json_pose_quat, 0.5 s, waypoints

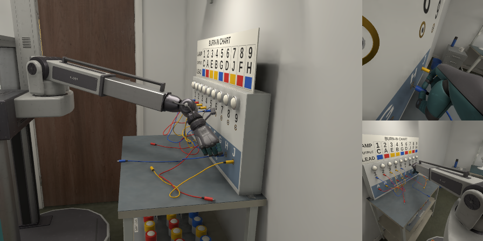R 737 -555 91, 42 -2 -91, -4 -100 1, 0, tips 17 37 105, 19 56 103, 7 32 69, -8 28 63, -17 31 56. Base. Camera 330 -1456 469, 26 94 -23, 96 -26 2
{"arm": {"position": [0.737, -0.555, 0.091], "rotation": [0.008, 0.976, -0.020, 0.217], "gripper": 0.000, "thumb": [0.017, 0.037, 0.105], "index": [0.019, 0.056, 0.103], "middle": [0.007, 0.032, 0.069], "ring": [-0.008, 0.028, 0.063], "little": [-0.017, 0.031, 0.056]}, "base": [0.000, 0.000, 0.000]}

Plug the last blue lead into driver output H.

{"arm": {"position": [0.743, -0.555, 0.091], "thumb": [0.017, 0.048, 0.098], "index": [0.021, 0.045, 0.096], "middle": [0.007, 0.032, 0.070], "ring": [-0.008, 0.029, 0.063], "little": [-0.016, 0.031, 0.057]}}
